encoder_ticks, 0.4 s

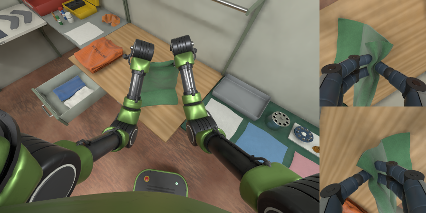R joints -22 36 88 -17 -70 -162, 726 -2 1108, 27 1 -96, -96 -4 -27, 2, tips 0 -9 143, 12 11 145, -12 10 145. L joints -10 25 106 -28 -81 -155, 671 193 1108, 25 12 -96, 88 39 28, 4, tips 0 11 143, 12 -9 145, -12 -10 145. Torso joints 690. Base. Head 8 60. Camera 101 10 1678, 49 7 -87, 14 -99 0
1793,2454,3046,1852,1250,200,2,0,-9,143,12,11,145,-12,10,145,1935,2333,3255,1729,1125,283,4,0,11,143,12,-9,145,-12,-10,145,690,0,0,2048,2139,2732

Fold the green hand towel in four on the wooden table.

1798,2482,2927,1850,1346,218,0,0,4,137,12,0,141,-12,-1,141,1955,2346,3161,1735,1206,309,0,0,-2,137,12,0,141,-12,0,141,690,0,0,2048,2137,2732
